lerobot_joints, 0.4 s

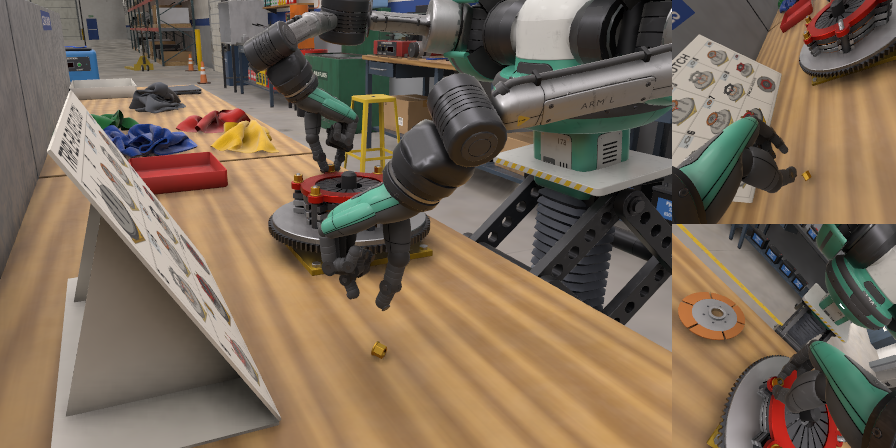R joints 106 21 -103 76 127 -106 -133, 448 -80 118, -1 3 -100, -99 -13 0, 1, tips 17 36 124, 17 58 126, 6 45 63, -10 43 55, -22 42 50. L joints 102 65 -105 83 123 -53 -55, 559 311 72, 1 0 -100, -52 86 -1, 12, tips 15 -28 125, 15 -66 125, 6 -43 74, -10 -40 66, -21 -39 60. Torso joints 230. Base. Camera 796 821 342, -35 -88 -32, -93 37 -1
{"right_j1.pos": 105.6, "right_j2.pos": 21.3, "right_j3.pos": -103.3, "right_j4.pos": 75.9, "right_j5.pos": 127.5, "right_j6.pos": -106.4, "right_j7.pos": -133.0, "right_grip.pos": 1, "right_thumb_x.pos": 16.8, "right_thumb_y.pos": 35.7, "right_thumb_z.pos": 124.1, "right_index_x.pos": 16.7, "right_index_y.pos": 58.3, "right_index_z.pos": 125.6, "right_middle_x.pos": 6.3, "right_middle_y.pos": 45.1, "right_middle_z.pos": 62.5, "right_ring_x.pos": -10.4, "right_ring_y.pos": 43.5, "right_ring_z.pos": 55.4, "right_little_x.pos": -22.2, "right_little_y.pos": 41.9, "right_little_z.pos": 50.5, "left_j1.pos": 101.9, "left_j2.pos": 65.4, "left_j3.pos": -104.9, "left_j4.pos": 83.0, "left_j5.pos": 123.0, "left_j6.pos": -52.7, "left_j7.pos": -54.8, "left_grip.pos": 12, "left_thumb_x.pos": 14.8, "left_thumb_y.pos": -27.7, "left_thumb_z.pos": 124.7, "left_index_x.pos": 15.0, "left_index_y.pos": -65.7, "left_index_z.pos": 125.3, "left_middle_x.pos": 6.0, "left_middle_y.pos": -43.3, "left_middle_z.pos": 74.2, "left_ring_x.pos": -9.8, "left_ring_y.pos": -40.4, "left_ring_z.pos": 66.2, "left_little_x.pos": -21.1, "left_little_y.pos": -39.0, "left_little_z.pos": 59.5, "t1.pos": 229.6, "forward.pos": 0.0, "left.pos": 0.0, "turn_left.pos": 0.0}

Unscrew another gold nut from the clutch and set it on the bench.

{"right_j1.pos": 108.7, "right_j2.pos": 15.9, "right_j3.pos": -106.8, "right_j4.pos": 78.0, "right_j5.pos": 119.2, "right_j6.pos": -112.5, "right_j7.pos": -154.3, "right_grip.pos": 0, "right_thumb_x.pos": 16.5, "right_thumb_y.pos": 49.0, "right_thumb_z.pos": 120.0, "right_index_x.pos": 18.7, "right_index_y.pos": 43.0, "right_index_z.pos": 119.5, "right_middle_x.pos": 6.3, "right_middle_y.pos": 45.1, "right_middle_z.pos": 62.5, "right_ring_x.pos": -10.6, "right_ring_y.pos": 43.7, "right_ring_z.pos": 55.3, "right_little_x.pos": -21.7, "right_little_y.pos": 41.9, "right_little_z.pos": 50.4, "left_j1.pos": 102.0, "left_j2.pos": 65.4, "left_j3.pos": -104.9, "left_j4.pos": 83.0, "left_j5.pos": 123.0, "left_j6.pos": -52.8, "left_j7.pos": -54.8, "left_grip.pos": 12, "left_thumb_x.pos": 14.5, "left_thumb_y.pos": -27.3, "left_thumb_z.pos": 124.5, "left_index_x.pos": 14.5, "left_index_y.pos": -65.5, "left_index_z.pos": 125.2, "left_middle_x.pos": 5.9, "left_middle_y.pos": -43.3, "left_middle_z.pos": 74.4, "left_ring_x.pos": -9.9, "left_ring_y.pos": -40.5, "left_ring_z.pos": 65.5, "left_little_x.pos": -20.8, "left_little_y.pos": -38.9, "left_little_z.pos": 59.5, "t1.pos": 228.9, "forward.pos": 0.1, "left.pos": 0.0, "turn_left.pos": 0.0}
